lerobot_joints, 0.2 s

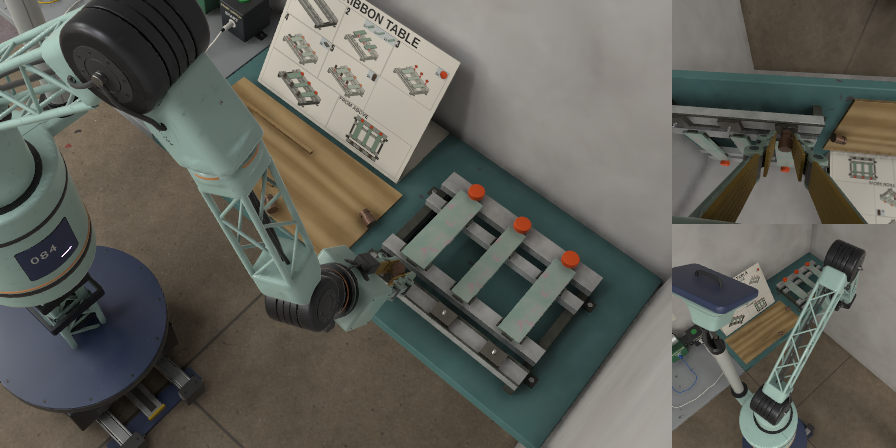R joints -12 44 116 86 43 -150, 726 389 92, 6 72 -70, -100 9 1, 31. Torso joints 165. Base. Camera 1019 -208 1349, -31 41 -86, 75 66 5
{"j1.pos": -12.3, "j2.pos": 43.8, "j3.pos": 115.5, "j4.pos": 86.2, "j5.pos": 43.4, "j6.pos": -150.1, "grip.pos": 17, "t1.pos": 164.8, "forward.pos": 0.0, "left.pos": 0.0, "turn_left.pos": 0.0}

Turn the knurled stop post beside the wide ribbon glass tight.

{"j1.pos": -14.4, "j2.pos": 44.0, "j3.pos": 114.5, "j4.pos": 88.0, "j5.pos": 42.3, "j6.pos": -149.3, "grip.pos": 16, "t1.pos": 164.7, "forward.pos": 0.2, "left.pos": 0.1, "turn_left.pos": 0.0}
